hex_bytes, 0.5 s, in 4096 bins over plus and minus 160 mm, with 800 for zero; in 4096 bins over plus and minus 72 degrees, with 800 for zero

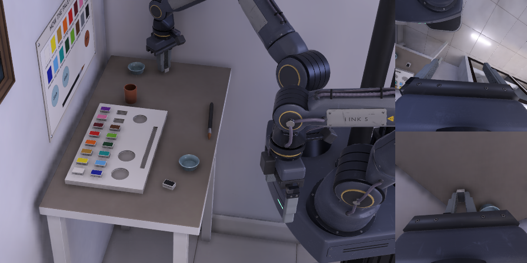R -73 1190 1836, 1 100 4, -71 4 -70, 18. L 197 939 971, 0 100 0, 20 0 -98, 110. Base. Camera 1209, 2 62 78, 100 -3 0

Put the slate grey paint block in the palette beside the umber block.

81482E70B8008037EAFFF800800800800800800000800800800
